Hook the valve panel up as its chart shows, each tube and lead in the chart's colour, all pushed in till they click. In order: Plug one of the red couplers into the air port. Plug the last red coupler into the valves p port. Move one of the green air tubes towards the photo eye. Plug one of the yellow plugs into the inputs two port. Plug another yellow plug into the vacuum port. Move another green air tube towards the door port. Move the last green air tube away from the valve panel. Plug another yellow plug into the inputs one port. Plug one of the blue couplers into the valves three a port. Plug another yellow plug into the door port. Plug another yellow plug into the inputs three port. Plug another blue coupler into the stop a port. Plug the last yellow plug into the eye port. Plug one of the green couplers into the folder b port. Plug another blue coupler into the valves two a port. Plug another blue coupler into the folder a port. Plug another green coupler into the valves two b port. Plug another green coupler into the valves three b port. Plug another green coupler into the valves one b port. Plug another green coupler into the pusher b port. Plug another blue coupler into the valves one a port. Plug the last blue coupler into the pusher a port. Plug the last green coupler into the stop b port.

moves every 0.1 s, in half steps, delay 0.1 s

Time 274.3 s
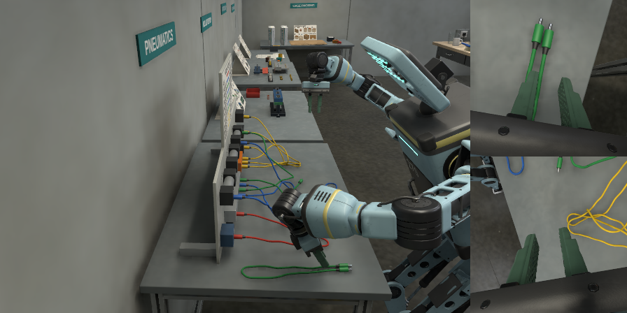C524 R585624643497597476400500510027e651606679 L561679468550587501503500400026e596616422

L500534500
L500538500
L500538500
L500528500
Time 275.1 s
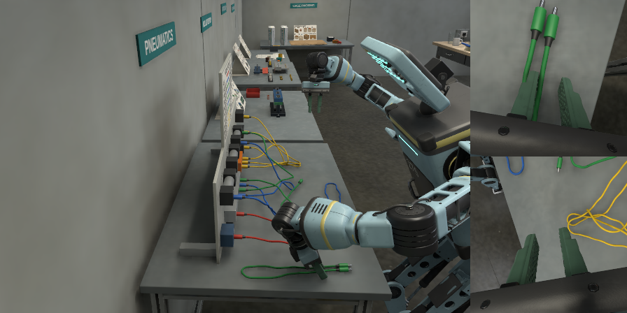C524 R585624643497597476400500510027e651606679 L561689468550587502503500400026e595621423

L502504508
L504504506
L505502510
hold
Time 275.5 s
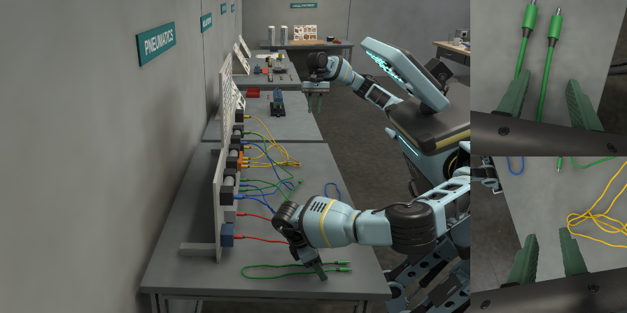C524 R585624643497597476400500510027e651606679 L561689469550587501503500400044e594621424

L504502506
hold
hold
L510502501502500500477
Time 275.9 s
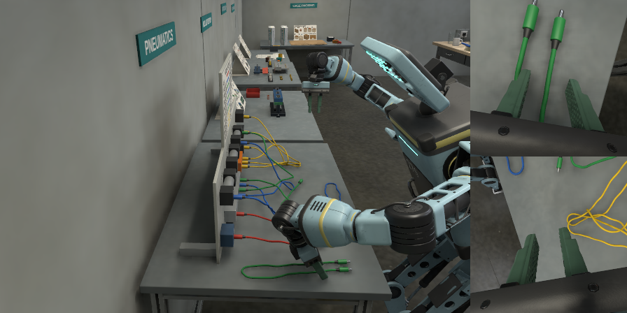C524 R585624643497597476400500510027e651606679 L561689470550587501502500400044e594621424

L520502503
L536502502
L550502503
L556502501500498500500
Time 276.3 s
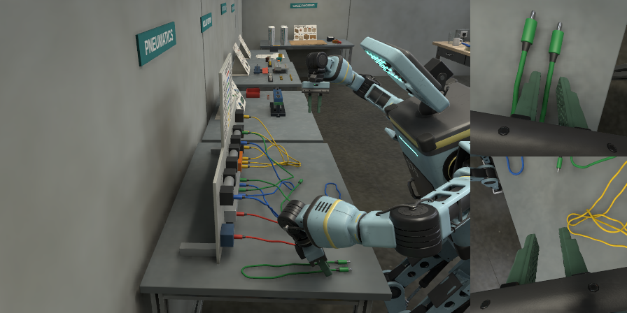C524 R585624643497597476400500510027e651606679 L566689470549587501502500400021e596621422

L556504501500498498500e523494473
L540502502
L526502501
R500498500 L514502499
